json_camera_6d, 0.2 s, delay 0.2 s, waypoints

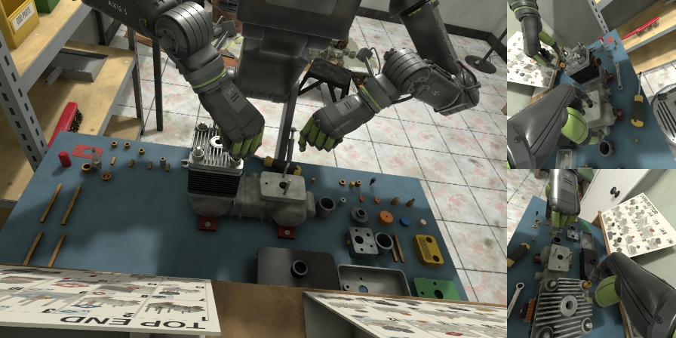R -31 -35 607, -16 65 74, 88 44 -20, 10, tips 15 29 124, 15 65 126, 6 43 71, -10 39 62, -21 39 57. L 144 -53 728, -18 64 75, 94 -12 32, 39, tips 15 -10 124, 15 -84 125, 7 -43 74, -10 -40 66, -21 -39 60. Base. Camera 662, 18 -65 -74
{"right": {"position": [-0.031, -0.035, 0.607], "rotation": [0.455, -0.621, 0.638, 0.877, 0.438, -0.198], "gripper": 0.010, "thumb": [0.015, 0.029, 0.124], "index": [0.015, 0.065, 0.126], "middle": [0.006, 0.043, 0.071], "ring": [-0.010, 0.039, 0.062], "little": [-0.021, 0.039, 0.057]}, "left": {"position": [0.144, -0.053, 0.728], "rotation": [-0.295, -0.757, 0.583, 0.939, -0.117, 0.324], "gripper": 0.039, "thumb": [0.015, -0.010, 0.124], "index": [0.015, -0.084, 0.125], "middle": [0.007, -0.043, 0.074], "ring": [-0.010, -0.040, 0.066], "little": [-0.021, -0.039, 0.060]}, "base": [0.000, 0.000, 0.000]}

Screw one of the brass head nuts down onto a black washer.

{"right": {"position": [-0.031, -0.035, 0.608], "rotation": [-0.259, -0.762, 0.594, 0.950, -0.092, 0.297], "gripper": 0.011, "thumb": [0.015, 0.029, 0.124], "index": [0.015, 0.064, 0.126], "middle": [0.007, 0.044, 0.074], "ring": [-0.010, 0.040, 0.065], "little": [-0.021, 0.039, 0.060]}, "left": {"position": [0.144, -0.053, 0.728], "rotation": [-0.296, -0.753, 0.588, 0.938, -0.113, 0.328], "gripper": 0.039, "thumb": [0.015, -0.009, 0.125], "index": [0.015, -0.084, 0.125], "middle": [0.007, -0.043, 0.074], "ring": [-0.010, -0.040, 0.065], "little": [-0.021, -0.039, 0.059]}, "base": [0.000, 0.000, 0.000]}
